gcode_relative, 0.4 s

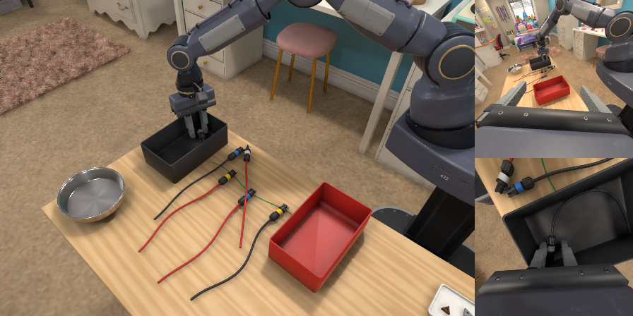R 397 -647 27, 4 13 -99, 96 -28 0, 29. L 467 24 280, -23 -92 -31, -91 31 -26, 110. Camera 843 -87 657, -51 -47 -72, -67 74 -1

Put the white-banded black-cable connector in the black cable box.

T1 G91 G1 X0.0 Y0.9 Z37.9
